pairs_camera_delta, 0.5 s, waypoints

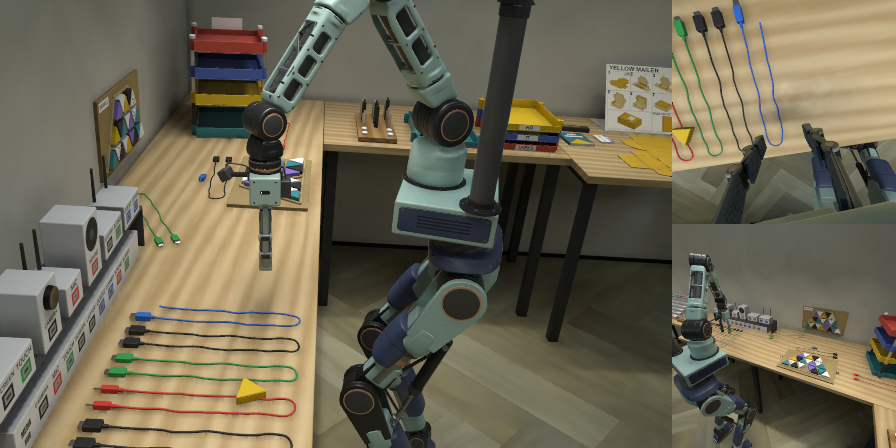R -146 60 1361, -4 91 41, -9 -41 91, 64. Base. Camera 788, 7 -90 -43

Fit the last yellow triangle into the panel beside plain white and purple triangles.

position x=-2 y=+97 z=-167 rotation rx=-0.7 ry=-10.5 rz=-3.7 | base forward=+0 left=+0 turn_left=+0.0
